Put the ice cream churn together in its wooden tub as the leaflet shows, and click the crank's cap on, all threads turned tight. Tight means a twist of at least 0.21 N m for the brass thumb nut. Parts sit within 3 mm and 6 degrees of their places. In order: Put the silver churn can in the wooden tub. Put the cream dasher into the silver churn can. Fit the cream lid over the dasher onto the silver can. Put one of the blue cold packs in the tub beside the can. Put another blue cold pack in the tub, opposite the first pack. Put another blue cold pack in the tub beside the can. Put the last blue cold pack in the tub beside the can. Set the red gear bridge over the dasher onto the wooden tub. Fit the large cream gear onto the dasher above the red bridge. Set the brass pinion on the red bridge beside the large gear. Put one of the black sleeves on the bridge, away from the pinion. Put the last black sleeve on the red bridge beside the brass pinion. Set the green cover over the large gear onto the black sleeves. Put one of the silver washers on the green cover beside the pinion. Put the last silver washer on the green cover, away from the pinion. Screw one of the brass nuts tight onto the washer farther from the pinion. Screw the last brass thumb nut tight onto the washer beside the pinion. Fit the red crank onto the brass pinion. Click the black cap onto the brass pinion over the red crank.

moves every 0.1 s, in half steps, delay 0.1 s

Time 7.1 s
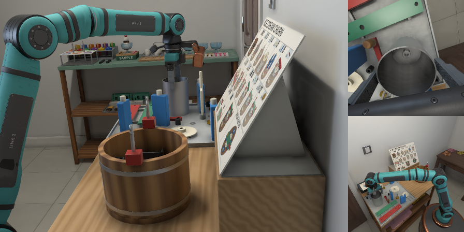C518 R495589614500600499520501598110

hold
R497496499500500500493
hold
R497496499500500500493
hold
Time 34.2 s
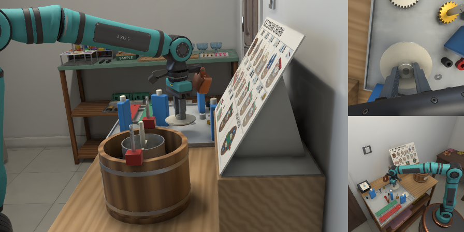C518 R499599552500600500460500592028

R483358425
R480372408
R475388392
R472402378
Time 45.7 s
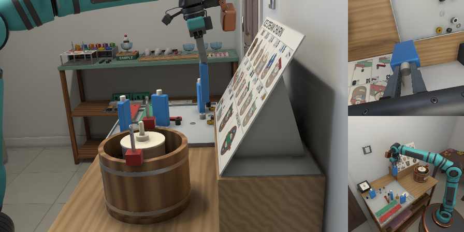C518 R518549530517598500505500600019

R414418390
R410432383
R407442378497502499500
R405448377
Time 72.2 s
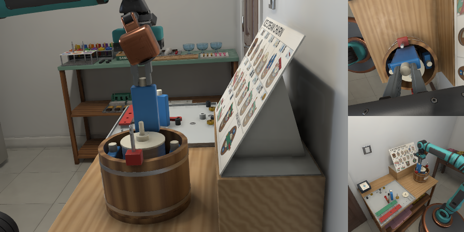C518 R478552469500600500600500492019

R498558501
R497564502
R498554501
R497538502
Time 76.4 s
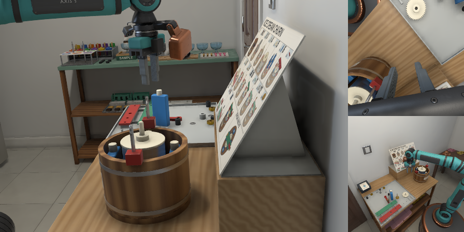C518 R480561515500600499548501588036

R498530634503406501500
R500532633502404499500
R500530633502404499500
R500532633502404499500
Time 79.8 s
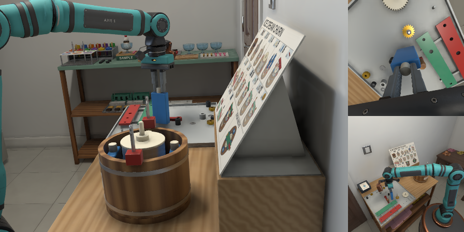C518 R482583580500600500410500545019

R495344455500496500500
R496346436500496500500
R495360415500492500500
R495374395500492500500
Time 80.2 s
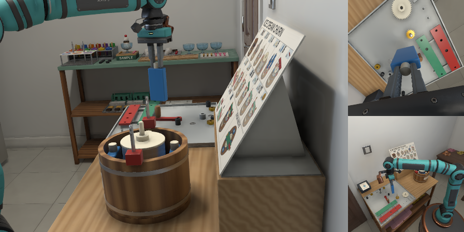C518 R481559574500600500410500543019

R493392375500490500500
R493410362500490500500
R493430350499490498500
R493448343499490498500
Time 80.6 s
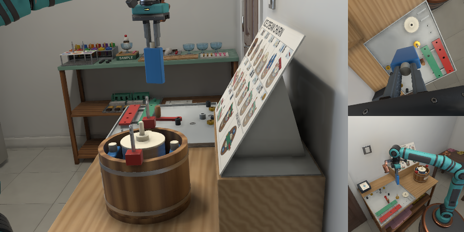C518 R480540555500600501407500538019

R493462338497488499500
R494472336498488501500
R494476336498488501500
R493476334500488500500
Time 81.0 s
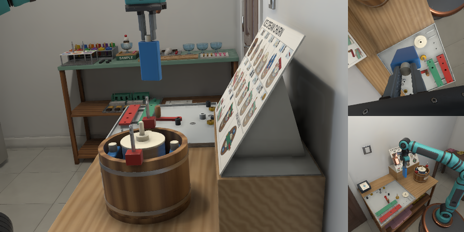C518 R479532529500600501405500532019

R493478334499488498500
R493476334499488498500
R493478334497488499500
R494478336497488499500
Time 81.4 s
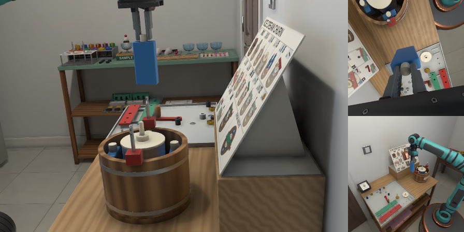C518 R478529502500600501403500525019

R495478333497488499500
R495478333497488499500
R495480333498488501500
R493486334498488501500
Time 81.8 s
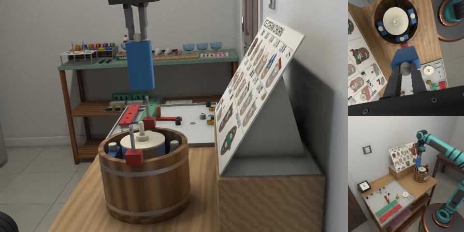C518 R477525475500600501402500518019

R493508338498488501500
R495536346497490499500
R496578371497490499500
R496608403
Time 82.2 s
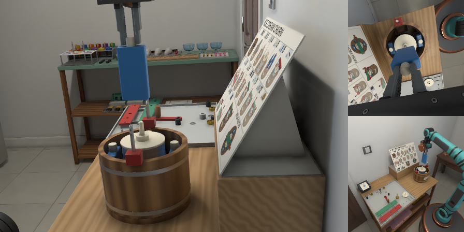C518 R476525448500600501401500511019

R497616442
R498602471
R499568489
hold
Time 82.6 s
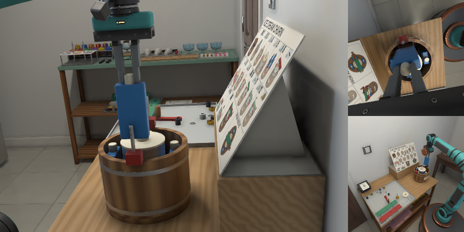C518 R476543435500600500400500508019

hold
hold
hold
R499508503500498500500
R499518503
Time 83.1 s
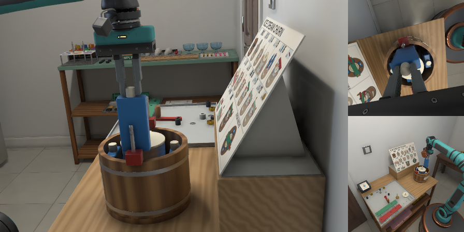C518 R476548435500600500400500508019

R499524503
R498526501
R498532501502500499500
R497544499
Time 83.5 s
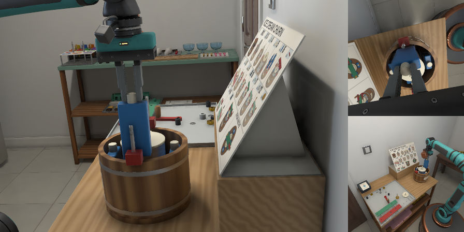C518 R476551435500600500400500508019

R497558499
R496564498
R497556499
R497540499
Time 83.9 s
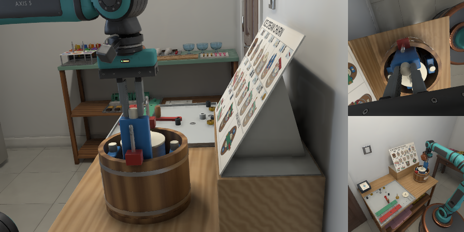C518 R476560435500600501400500508019

hold
R498506501
hold
hold
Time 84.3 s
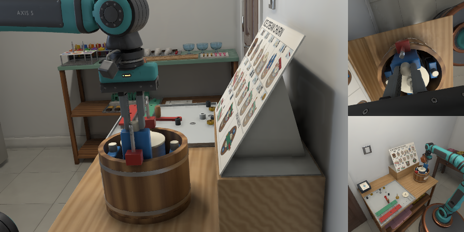C518 R476566435500600501400500508019

R498520501
R498544501
R498564501
R497570502
R497568502
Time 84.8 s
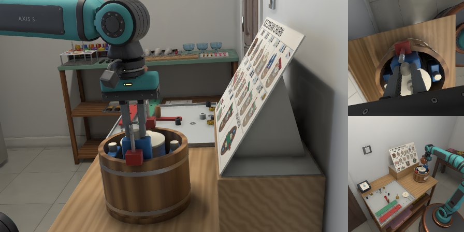C518 R476572435500600501400500508019

R497566502
R498552501
R498536501
R498518501
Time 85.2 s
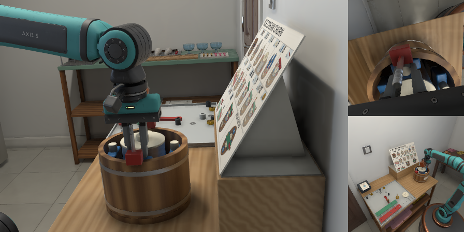C518 R476583435500600501400500508019

hold
hold
hold
R498500501500500500539
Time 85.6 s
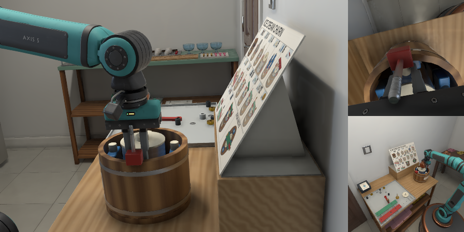C518 R476586435501600500400501508019

hold
hold
hold
R498478501
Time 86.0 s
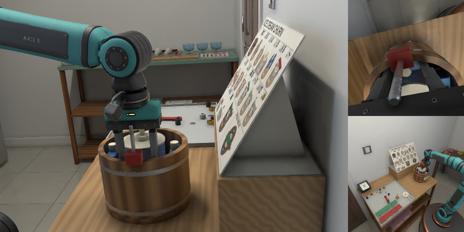C518 R476586435501600500400501508058

R498446501
R498404508
R495372519
R491360540
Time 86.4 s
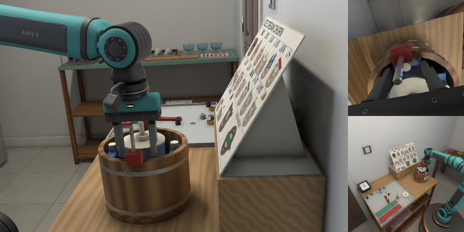C518 R476579435501600500400501508058

R486364568
R482386598
R477418626
R474456641
